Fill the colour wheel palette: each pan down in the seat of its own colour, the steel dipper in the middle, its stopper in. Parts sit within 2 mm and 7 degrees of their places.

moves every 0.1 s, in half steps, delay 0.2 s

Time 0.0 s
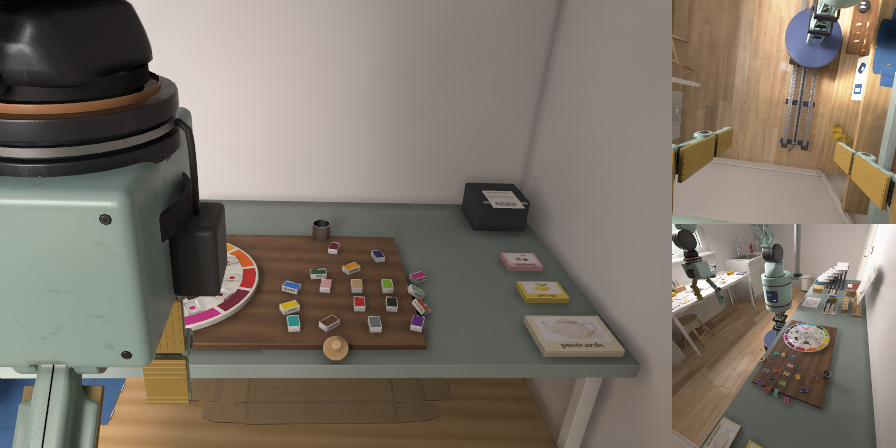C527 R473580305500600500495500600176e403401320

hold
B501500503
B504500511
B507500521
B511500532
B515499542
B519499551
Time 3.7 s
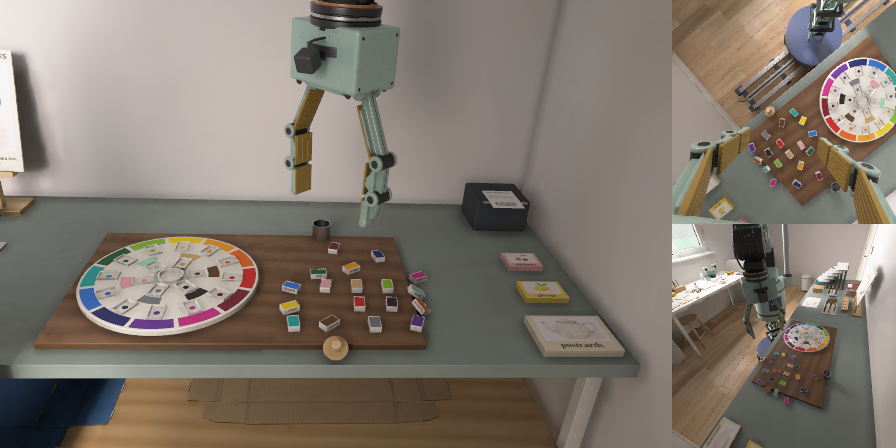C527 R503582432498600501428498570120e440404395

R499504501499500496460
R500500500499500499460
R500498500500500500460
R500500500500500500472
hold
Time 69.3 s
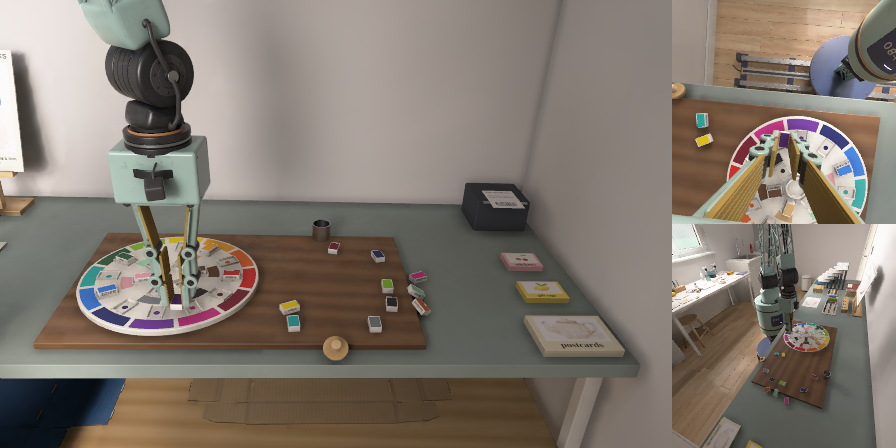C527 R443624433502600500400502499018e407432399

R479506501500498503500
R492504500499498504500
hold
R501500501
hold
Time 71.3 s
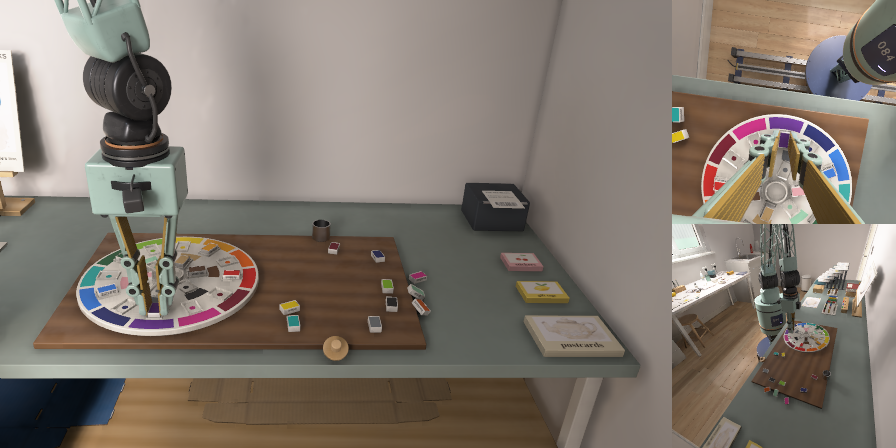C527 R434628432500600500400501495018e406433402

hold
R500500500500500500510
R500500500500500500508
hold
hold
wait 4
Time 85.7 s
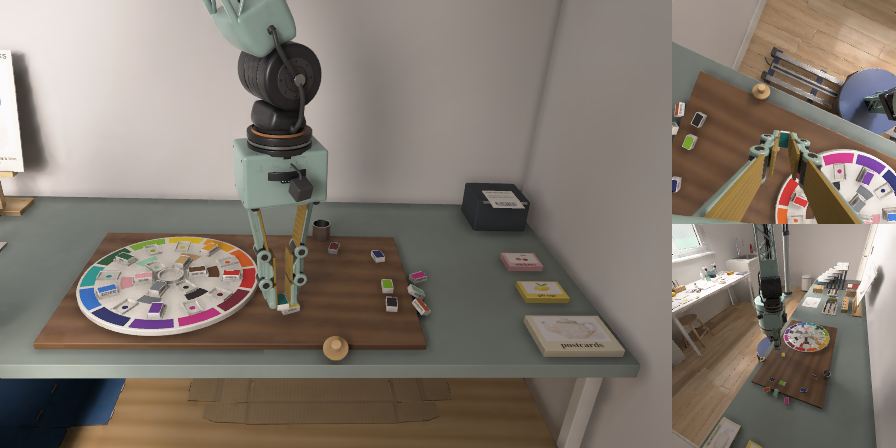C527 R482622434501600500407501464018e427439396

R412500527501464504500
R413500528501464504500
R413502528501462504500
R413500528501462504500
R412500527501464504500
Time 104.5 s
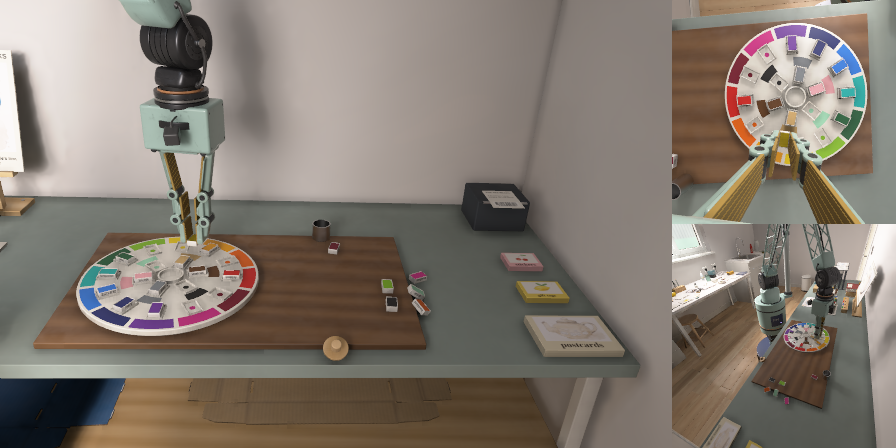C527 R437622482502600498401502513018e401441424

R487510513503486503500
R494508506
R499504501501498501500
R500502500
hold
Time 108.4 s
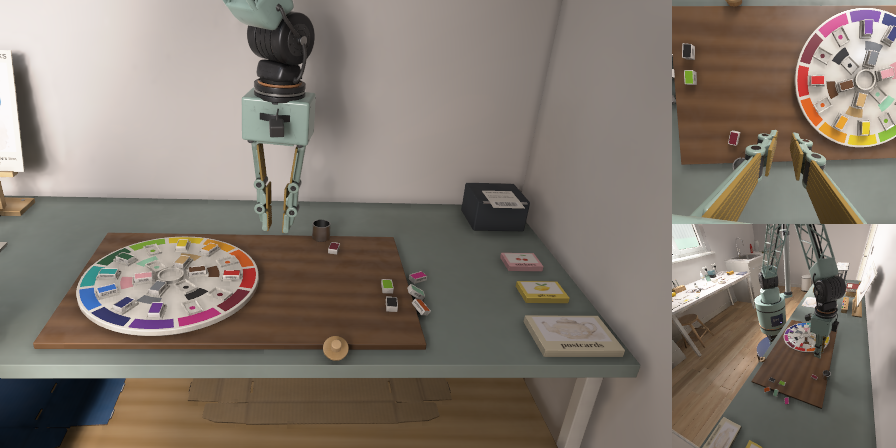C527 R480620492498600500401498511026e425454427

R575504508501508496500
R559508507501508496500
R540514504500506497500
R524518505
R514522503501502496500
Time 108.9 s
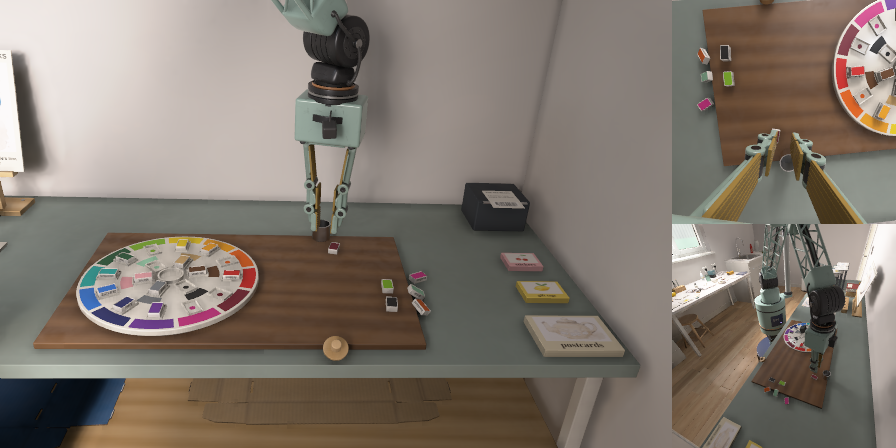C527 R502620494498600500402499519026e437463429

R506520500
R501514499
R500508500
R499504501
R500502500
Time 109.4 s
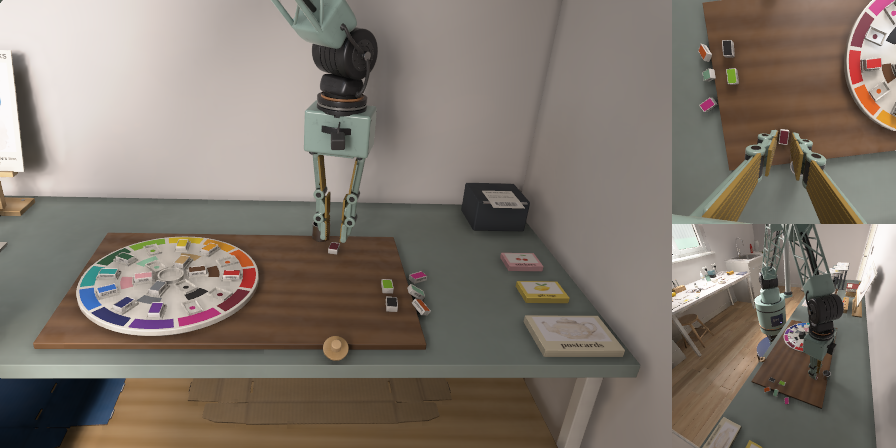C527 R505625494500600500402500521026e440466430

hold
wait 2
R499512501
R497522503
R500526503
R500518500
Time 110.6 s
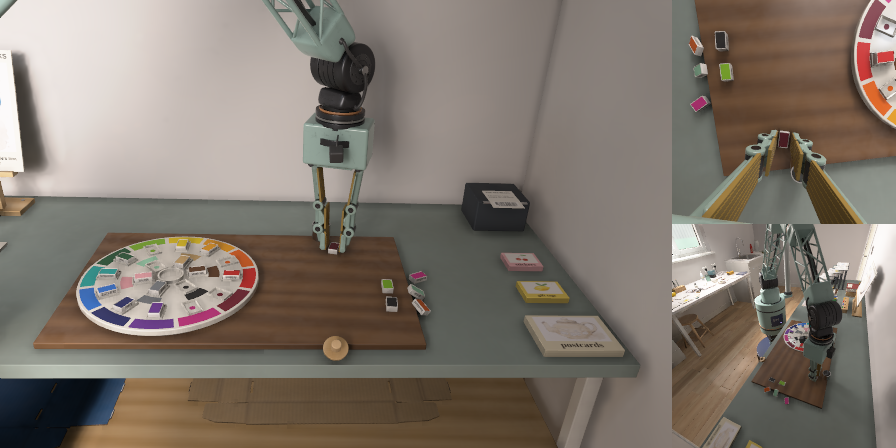C527 R505631495500600500402500521026e442469432

R500500500
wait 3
R500500500500500500494
hold
hold
R500478500
R500456500
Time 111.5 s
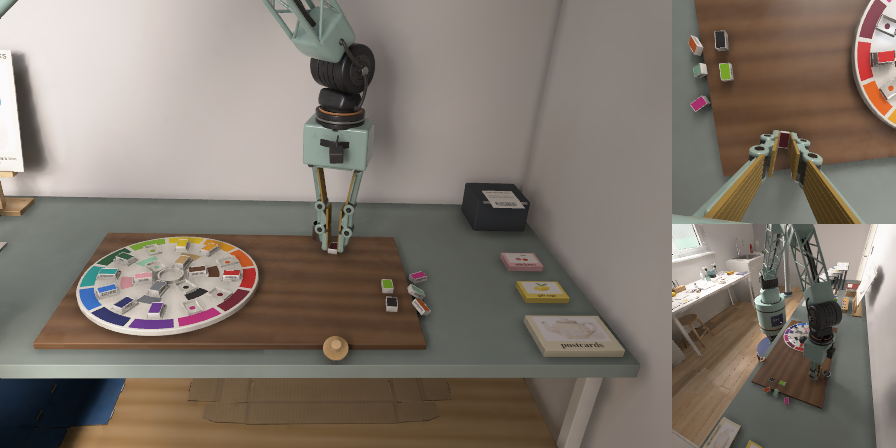C527 R505631495500600500402500521018e442469432

R500446500500498500500
R499454499499494501500
R489466488499482501500
R476480478500470500500
R462492464500464500500
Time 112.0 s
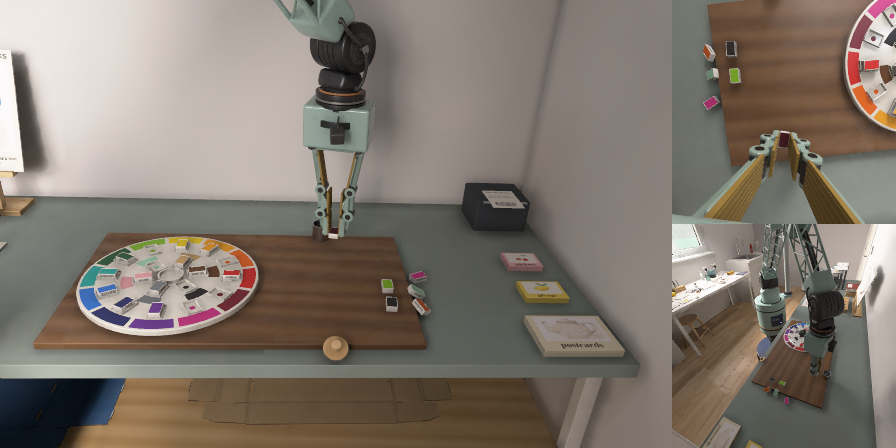C527 R505621495500600500402500519018e439464429

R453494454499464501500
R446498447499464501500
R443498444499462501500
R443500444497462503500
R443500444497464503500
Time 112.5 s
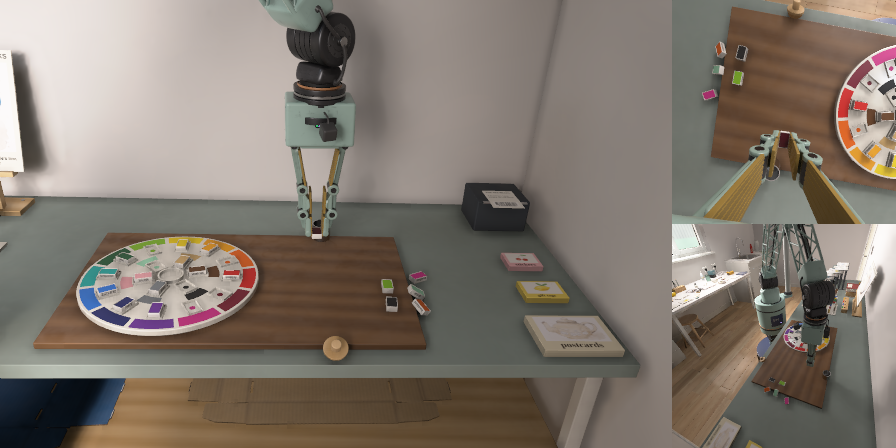C527 R494619485501600501401501487018e432455422

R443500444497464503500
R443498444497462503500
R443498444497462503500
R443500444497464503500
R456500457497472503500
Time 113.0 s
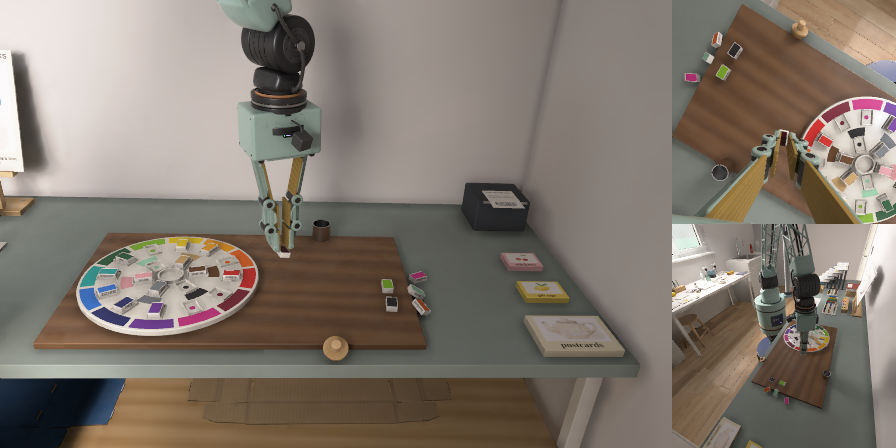C527 R479618469501600501412502453013e423445414

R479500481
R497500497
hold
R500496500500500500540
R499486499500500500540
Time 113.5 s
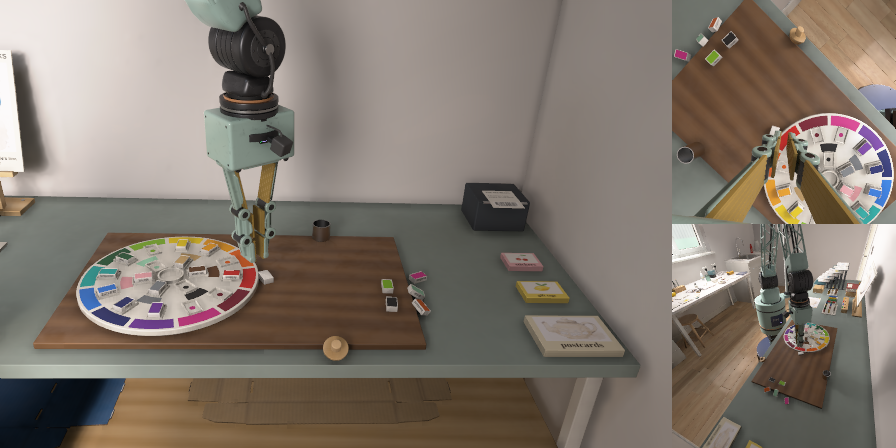C527 R470618461501600501423501436013e418440409

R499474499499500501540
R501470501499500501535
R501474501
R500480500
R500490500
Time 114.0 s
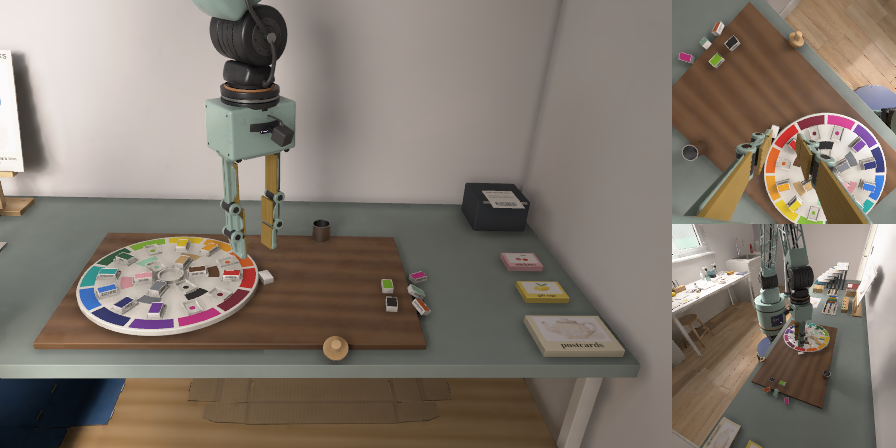C527 R470615460500600500423500436047e416438407

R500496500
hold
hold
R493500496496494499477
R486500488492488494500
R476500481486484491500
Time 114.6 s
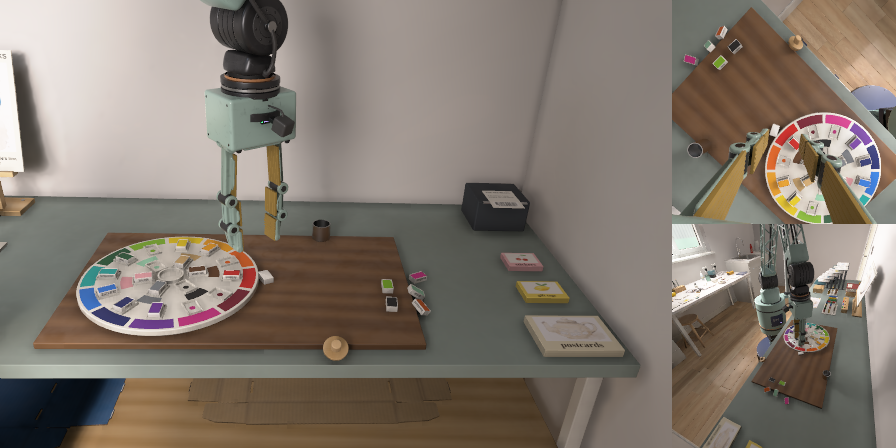C527 R470611460500600500423500436060e415437406

R471500475482482490500
R468508473479480490500
R468518470479478490500
R475530477480480491500
R481536483482484493500
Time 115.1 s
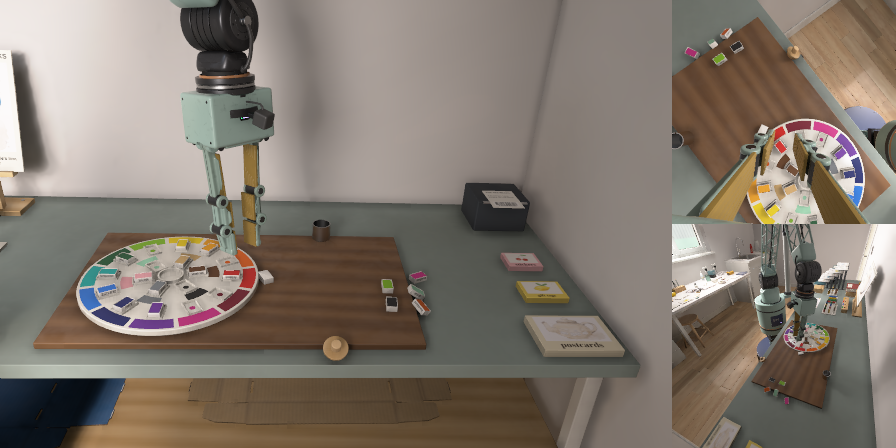C527 R464611456507599490432497427037e408436409

R487538490486488494500
R490532493492492497500
R497522497
R500510500
R500504500499500501500
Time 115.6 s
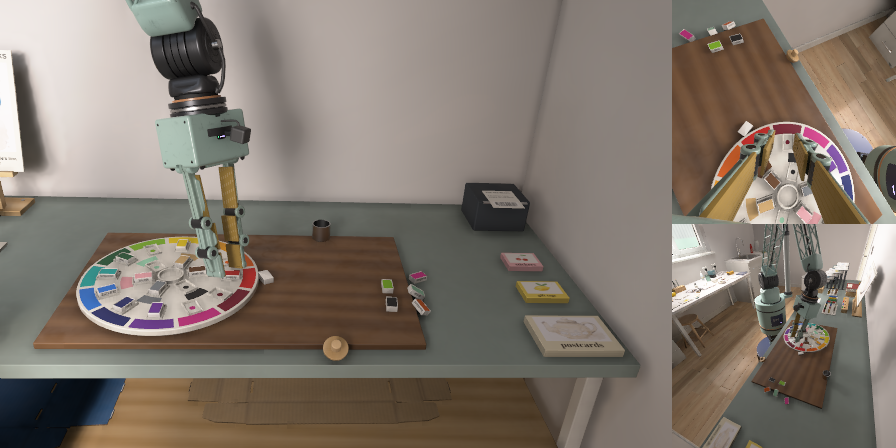C527 R459620451517596477444490418037e407440418

hold
R500500500500500500500
hold
hold
hold
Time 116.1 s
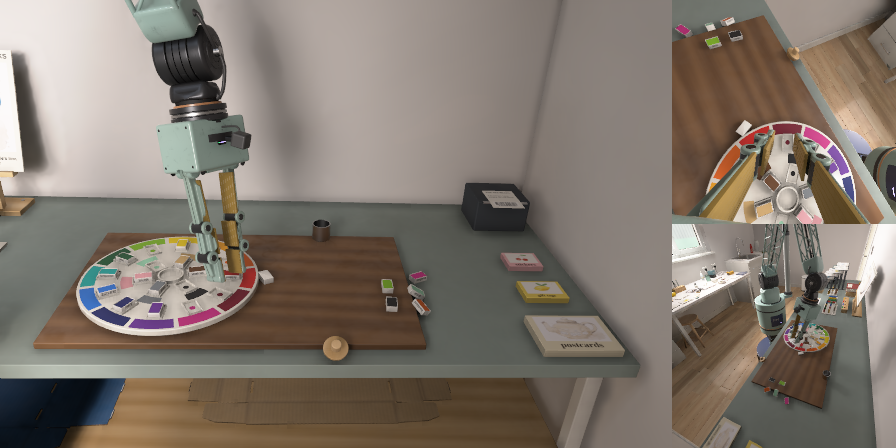C527 R459622451517596476444489418037e408441420

R500496500500502500505
R500492500500506500500
R503490503501518501500
R506492506504530504500
R510496507504538504500
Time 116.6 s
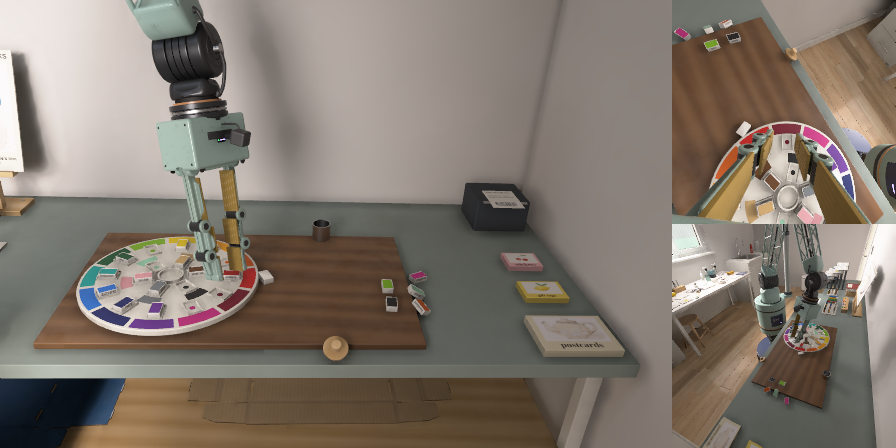C527 R459621451516596476441489420042e407441419

R513498510503540503500
R514500512501540504500
R515500513501538504500
R515500513501538504500
R515500513499538504500
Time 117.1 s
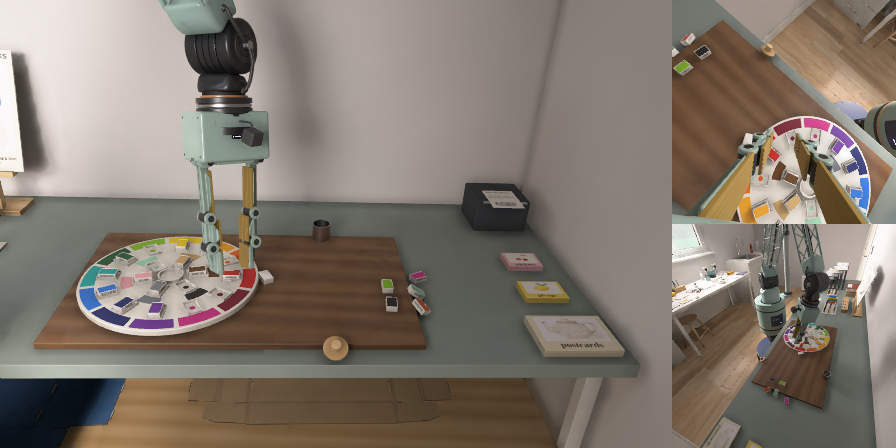C527 R461620453505597475419489442042e413443419

R517500512497538503500
R515502513497538503500
R515502513497536503500
R515502513496536504500
R517500512494538503500
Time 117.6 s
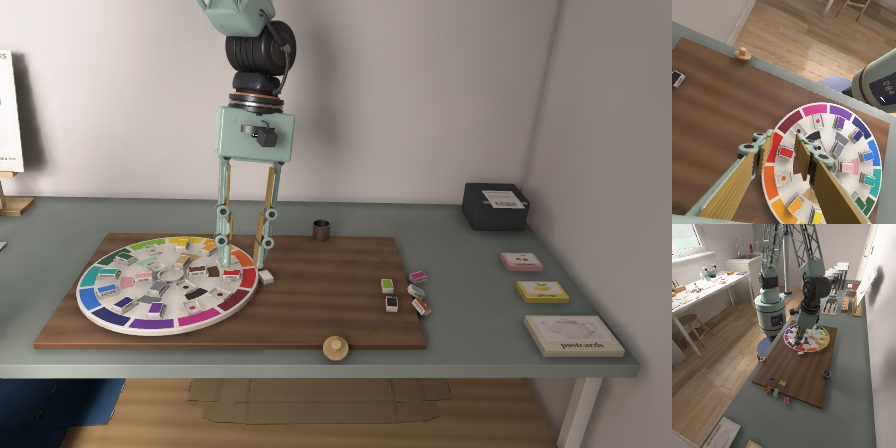C527 R465619456492596474404486475042e421448421

R515500513494538503500
R514500514491538503500
R514500512491536503500
R517502512491536503500
R515500510490536504500
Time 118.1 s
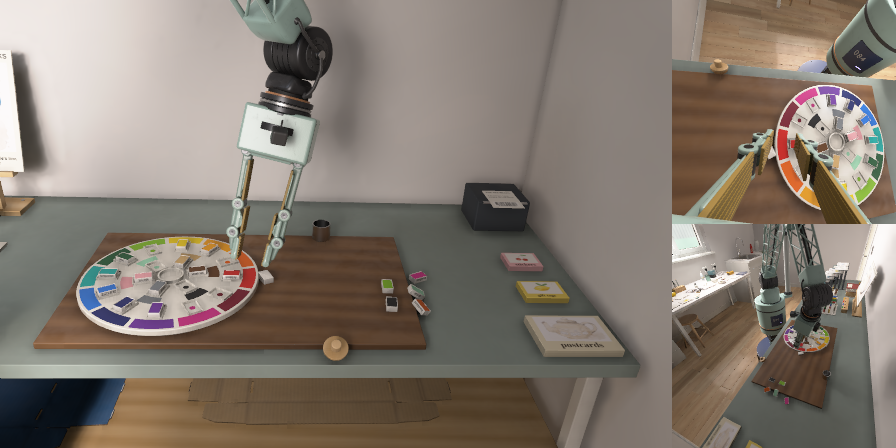C527 R470619460480594473402483511042e430454424

R515502513489536503500
R515502513489536503500
R514500512486536503500
R514502512486536503500
R514502514486536503500
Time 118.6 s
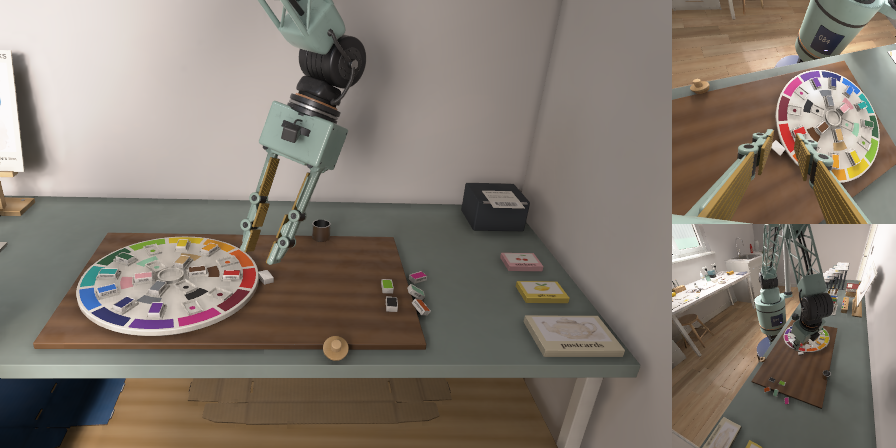C527 R474619464467590472414484548042e438462427

R517500512484534504500
R514500512483534503500
R511502509483534503500
R510506507483530503500
R508514506486526503500
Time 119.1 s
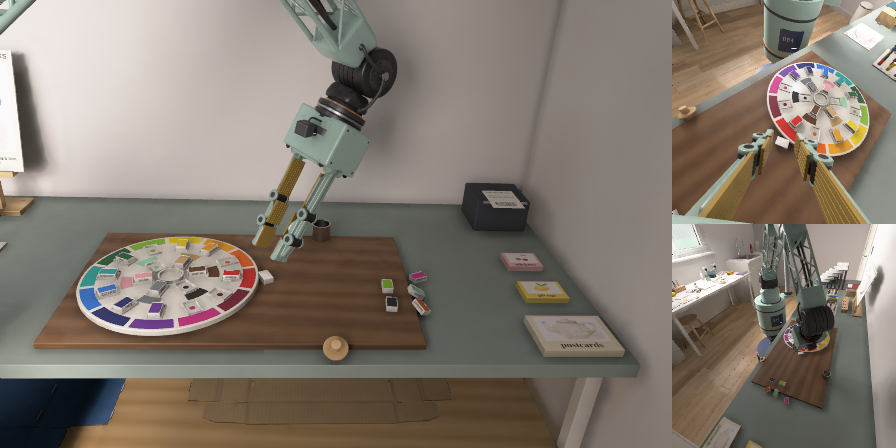C527 R478619467456585471435492576042e447471430

R503520506489520503500
R501526501493512501500
R501528501497506500500
R500522500
R500514500
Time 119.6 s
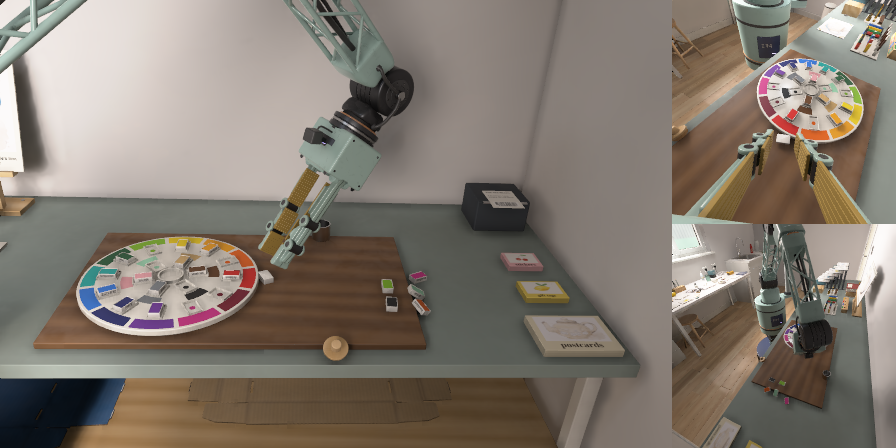C527 R480624468449581471451500587042e454480432

R500508500
hold
hold
hold
R496508499
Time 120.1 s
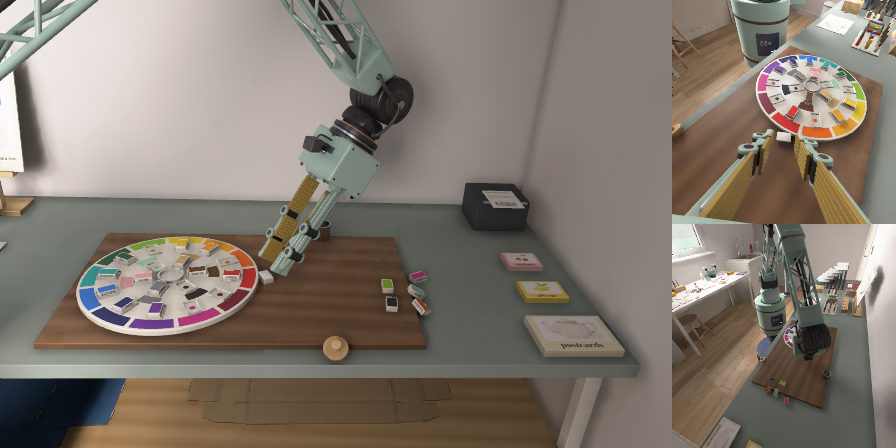C527 R480627468449581472451500587042e455481433

R490516496
R489518494
R490514496
R494510497
hold
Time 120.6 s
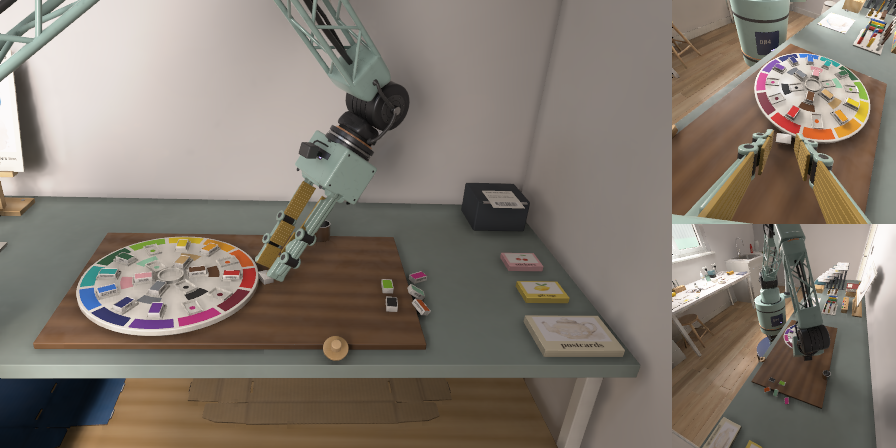C527 R478629468449581472451500587042e455482434

R499502499
R500500500500500500481
R500500500
hold
hold
hold
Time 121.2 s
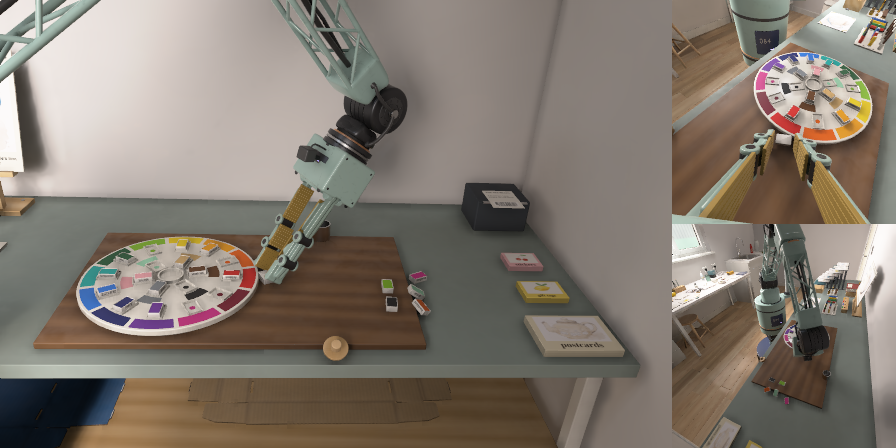C527 R477631467449581472451500587032e455482434

hold
R500480500500500500492
R500460500
R500450500
R500458500500500494500
R500470500500504483500
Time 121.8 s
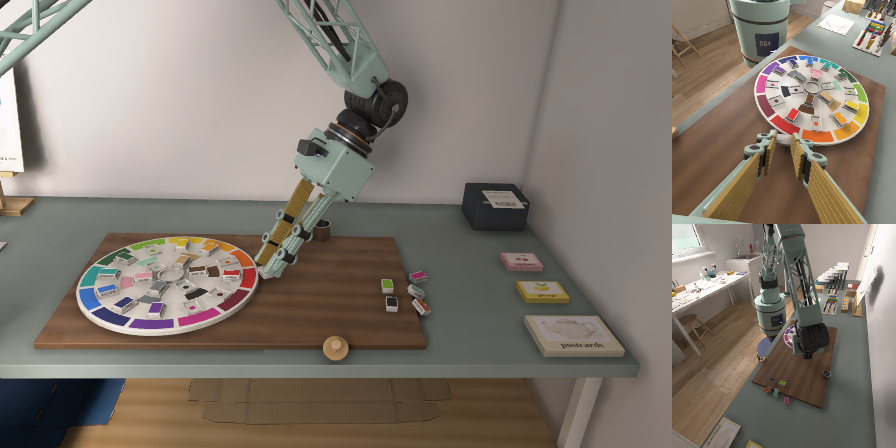C527 R477628467449581472451500587029e453479433

R499482501500508472500
R500492503502508465500
R501496504504508460500
R500496503504508460500
R499498504505508462500
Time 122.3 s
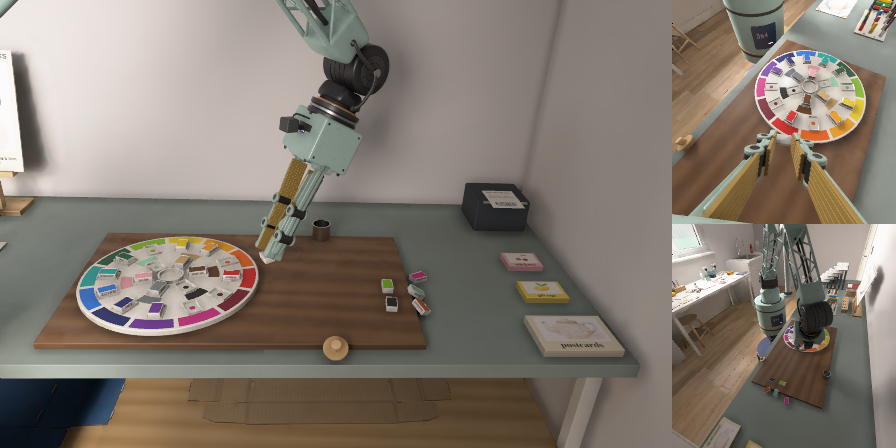C527 R477620467463590475456508590029e443467428

R500498503506510463500
R500498503508510462500
R500498503508510462500
R500498503506510463500
R500498503508510465500
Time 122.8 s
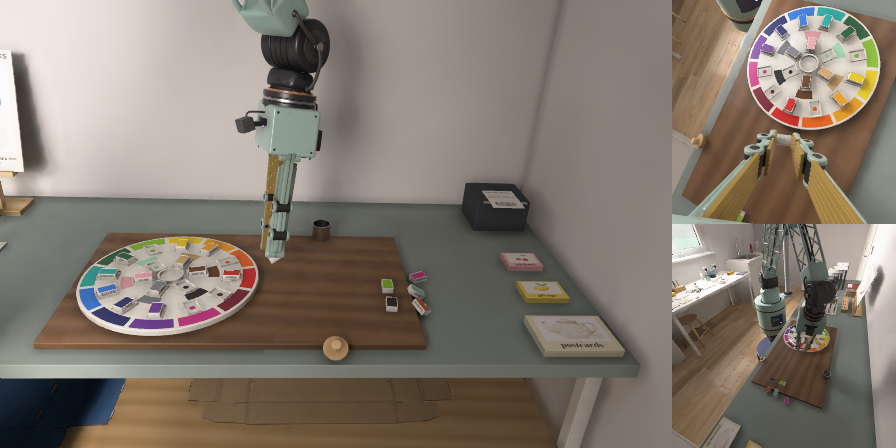C527 R477620468494598481469516594029e426452423

R499498504509508463500
R500500503509508466500
R500500503508508470500
R500500503508508473500
R499500501507508476500
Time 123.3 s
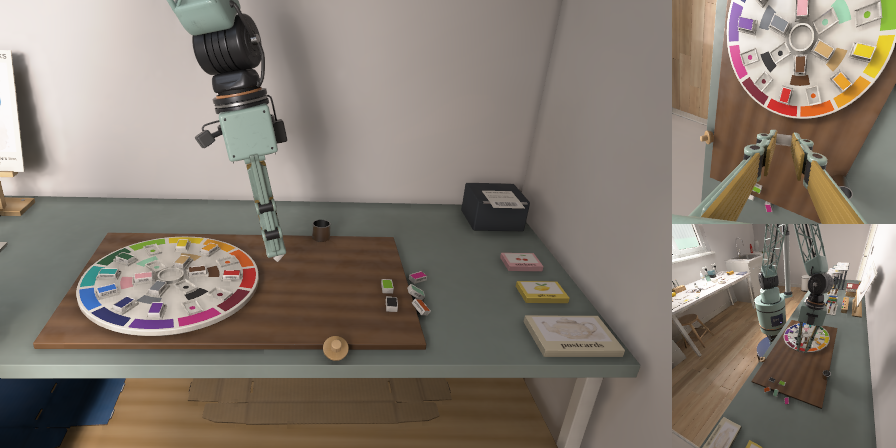C527 R477619469525596488484516597029e413444422

R499498501507506476500
R501498501507506476500
R500498503509506475500
R500500503509506475500
R500504503509506475500
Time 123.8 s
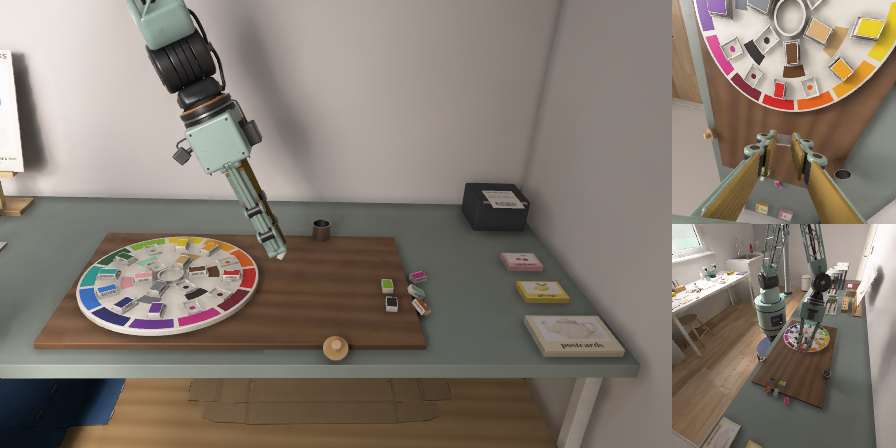C527 R477619469545589493493511599029e406443424

R501510501510508476500
R501518501510506476500
R500526503507504482500
R500530503506502489500
R501530501
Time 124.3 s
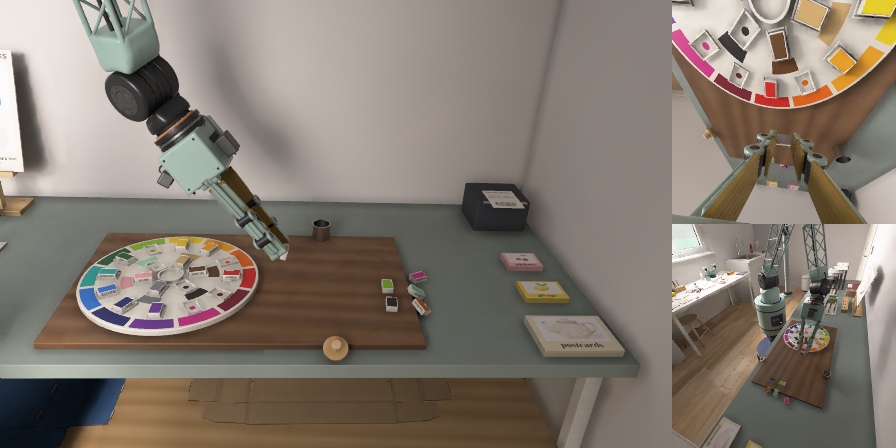C527 R477621470563577498500502600029e402447432

R500524497
R500516497
R500510500500500500500
R500512500
R500514500
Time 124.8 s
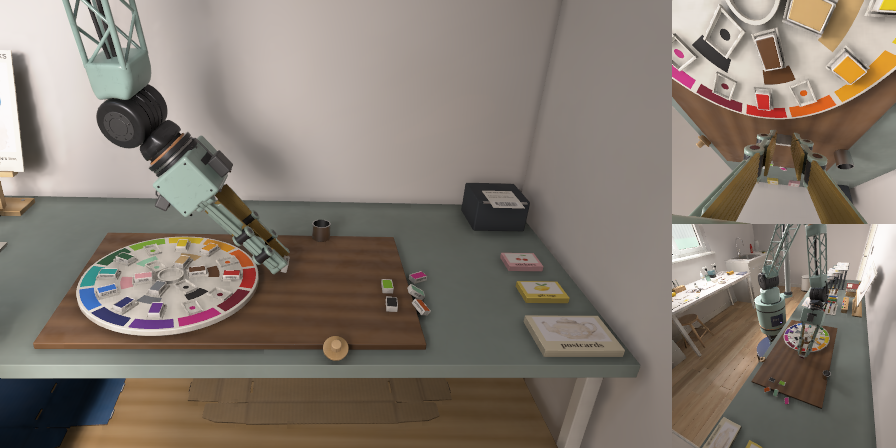C527 R477628470567574499501500600029e404453440

R500512500
hold
R500502500
hold
hold
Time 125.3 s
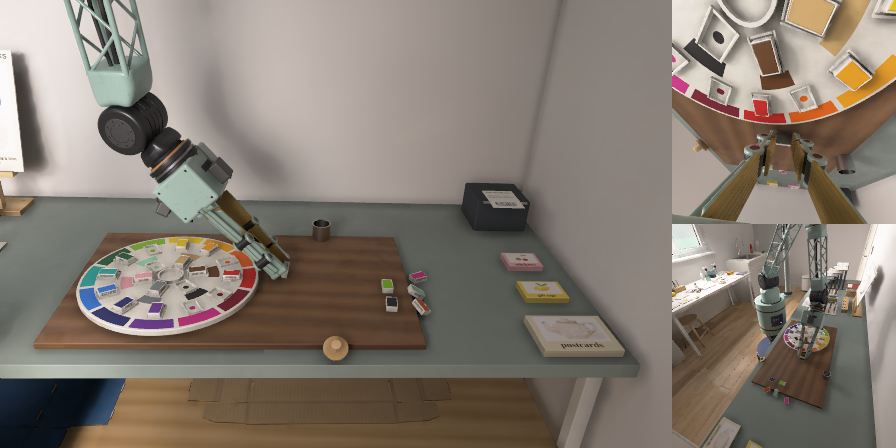C527 R477631470568574499501500600029e405455442

R500500500500500500515
hold
hold
hold
hold
hold
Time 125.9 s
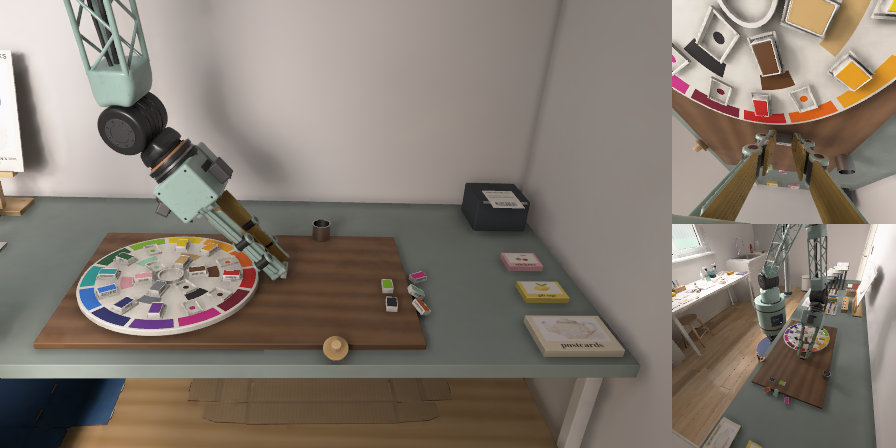C527 R477631470567574499501500600039e405455442

R500490500
R500472500
R500458500
R500456500500500503500
R501464499498500510497
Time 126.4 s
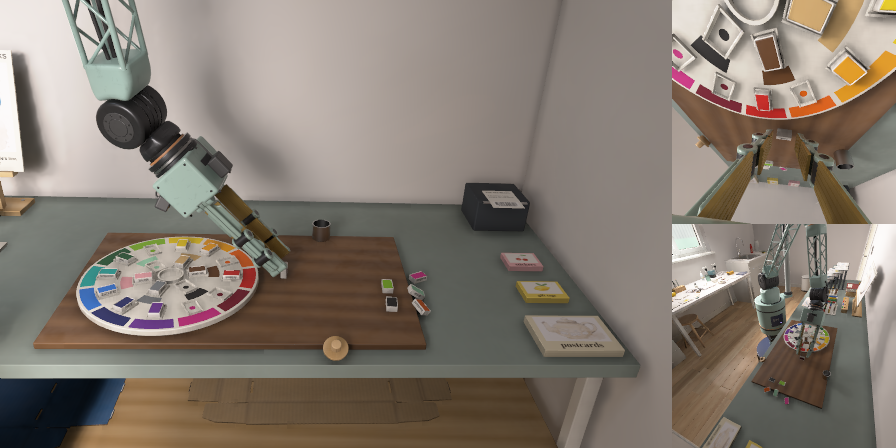C527 R477627470568574500501500600044e404453440

R504476496498500521500
R507488499500500528500
R507492502501500530500
R508498503501500527500
R510500502501500524500
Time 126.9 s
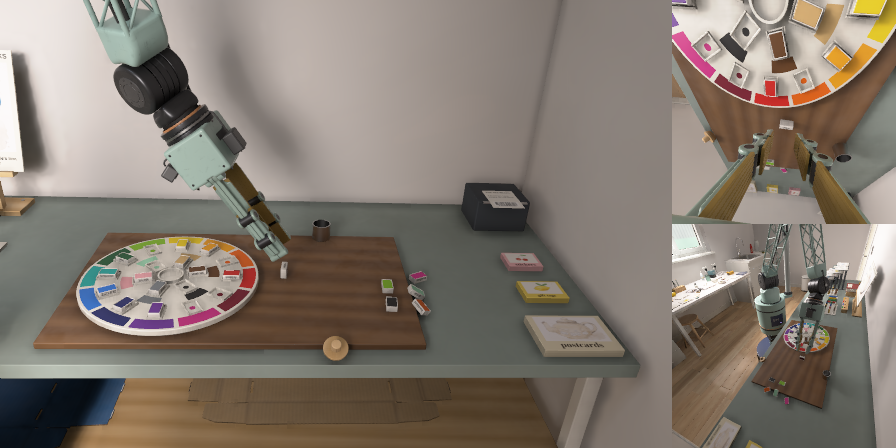C527 R478620470557582499501501600041e403444427

R508500500502500523500
R508498500501500521500
R510500499501500521500
R508502500501500521500
R508500500502500523500
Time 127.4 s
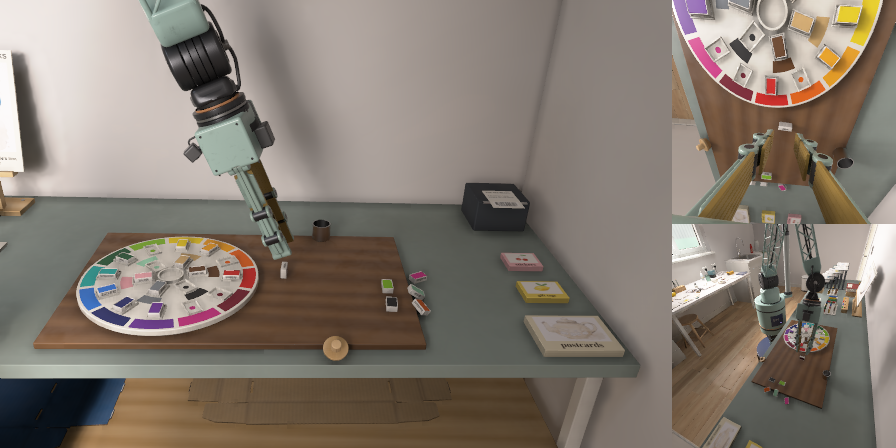C527 R480619470538592499501501600041e410442420

R508500500501500524500
R510502499500500525500
R510502499501500530500
R513502499502500534500
R514502500502498540500
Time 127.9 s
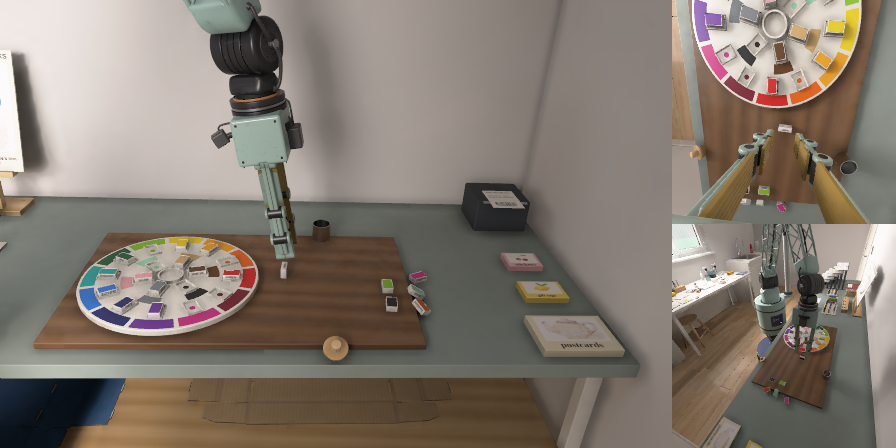C527 R483620470515599499502501600041e418444416

R516502502501498541500
R517502500501500541500
R516502499502500540500
R514502497504500541500
R513502499502500542500
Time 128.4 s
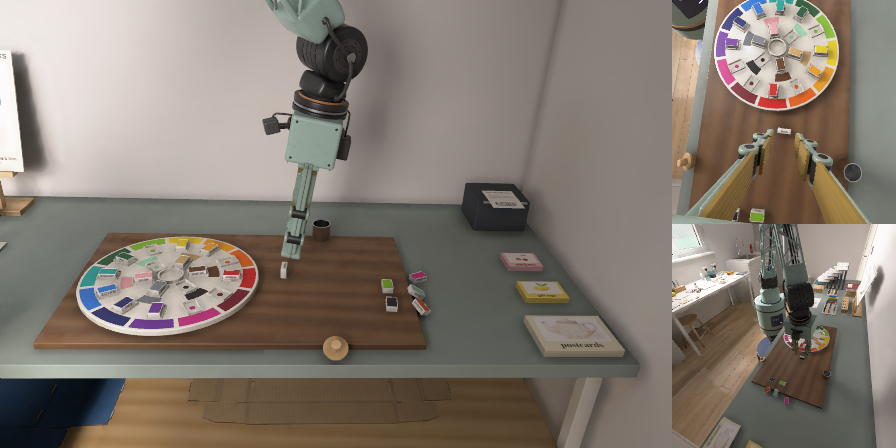C527 R487619470480598500501501600041e436453416

R511506497499502540500
R509510497499502537500
R504516499501500530500
R503524497501500521500
R499526496498500513500
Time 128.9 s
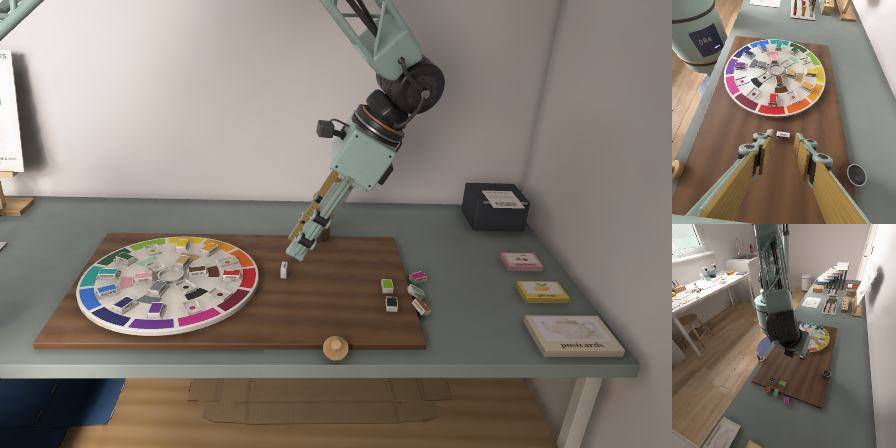C527 R490620470451587501501500600041e456471417

R499524496
R499518499500500503500
R500510500
R500506500
hold
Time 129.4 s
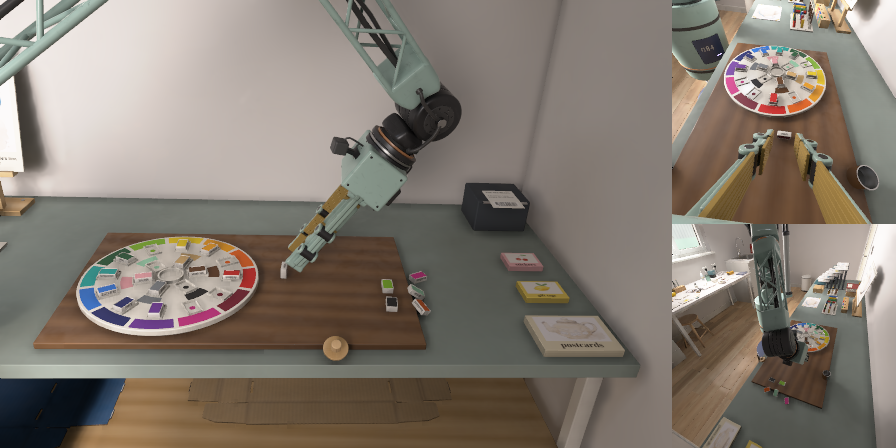C527 R490626470441581501501500600041e464481419

hold
hold
R492510500
R482520501
R482522501
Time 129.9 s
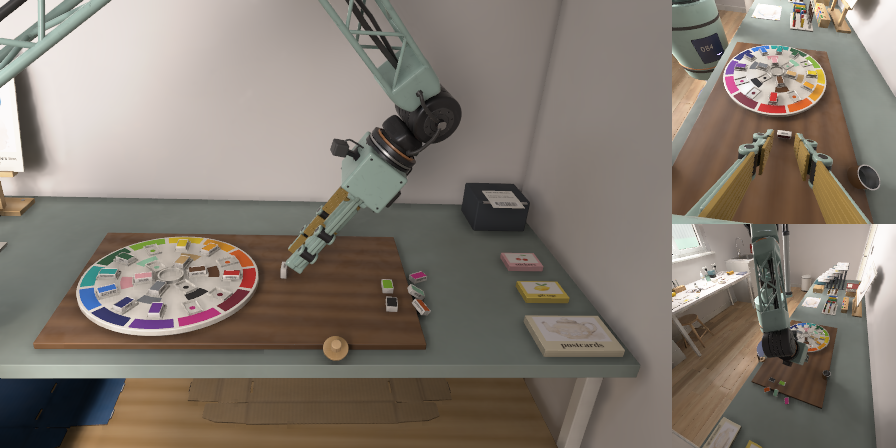C527 R490626470442581501501500600041e465481420

R486518500
R493512501
R496506501
hold
R499500499500500500482
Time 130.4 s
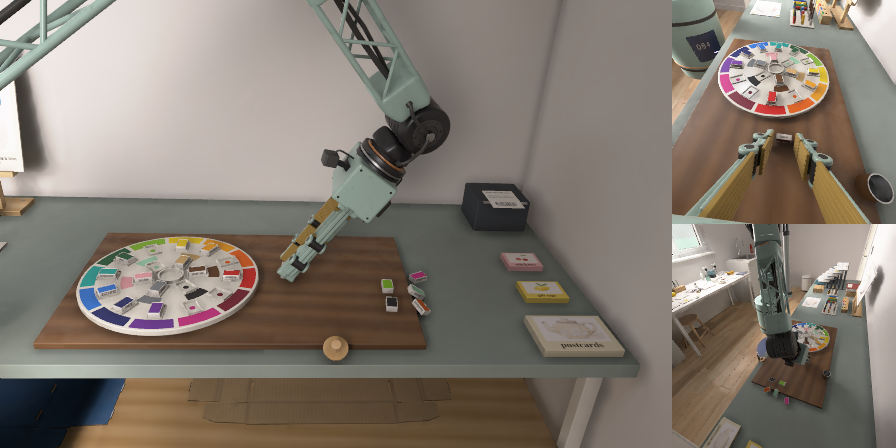C527 R486631470441581501501500600041e464482421

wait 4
R500500500500500500492
hold
hold
R500484500
R500468500
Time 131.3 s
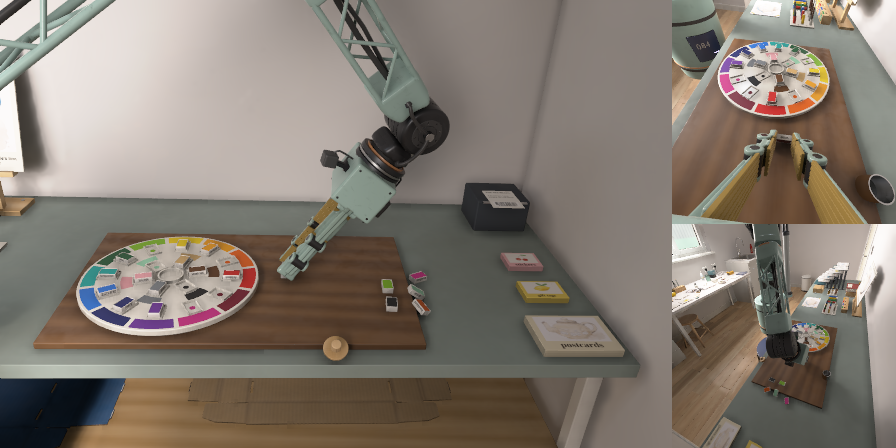C527 R486631470441581501501500600029e464482421

R500460500500500497500
R500466500500500494500
R500476500499500484500
R499486501499500470500
R496494501499500462500
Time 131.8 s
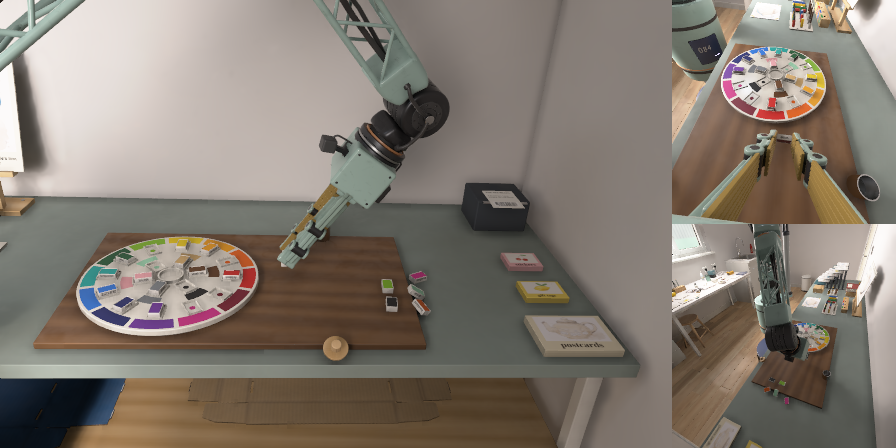C527 R486624470443582501501500600029e461476419

R497496500498498460500
R499498499498498460500
R497498500498500460500
R497498500498500460500
R497498500498500460500
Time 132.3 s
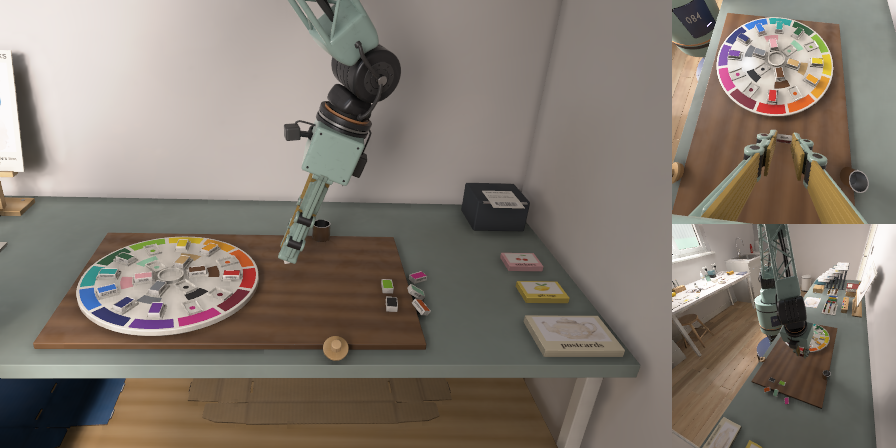C527 R486622470467594501501500600029e444460417

R497498500499500462500
R496498499499500462500
R496498499498500463500
R496498501498500466500
R497500503498500472500
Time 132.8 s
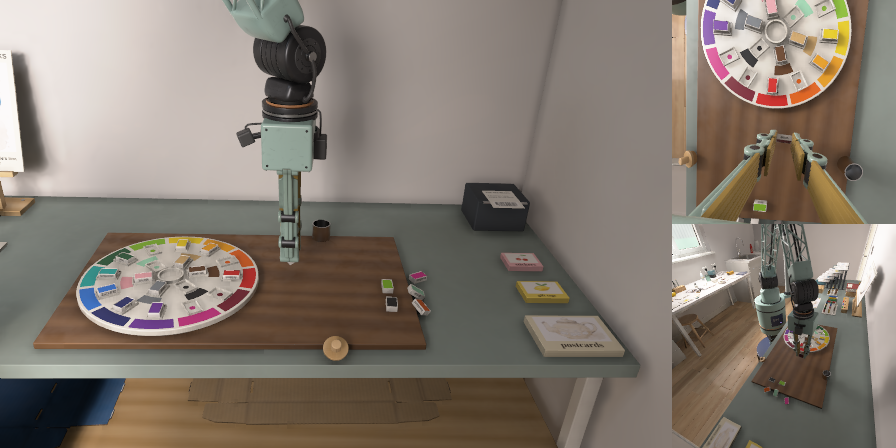C527 R485622470505600500501500600029e426448416

R499500501499500476500
R499500499498500477500
R497500500499500479500
R499504501499500479500
R500506500499500479500
